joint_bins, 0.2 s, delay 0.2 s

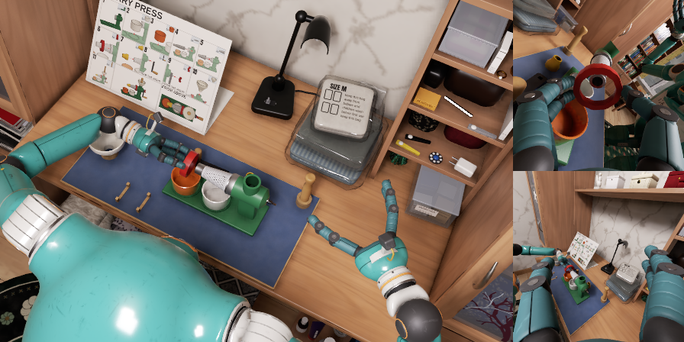R joints 12 65 72 136 122 -65 80, 311 -285 515, 66 75 -7, 74 -64 20, 126, tips 0 -75 146, 12 74 147, -12 74 147. L joints 37 56 -25 89 143 -67 40, 459 155 136, -1 -99 -10, -73 -7 68, 64, tips 0 41 145, 12 -40 146, -12 -41 146. Torso joints 437. Base. Camera -273 -296 1442, 51 18 -84, 44 -89 8

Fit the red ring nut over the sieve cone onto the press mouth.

128 128 128 128 128 128 128 255 128 128 128 128 128 128 128 128 128 132 121 123 132 122 136 132 99 128 128 128 128 128 128 128 128 128 128 128 128 128
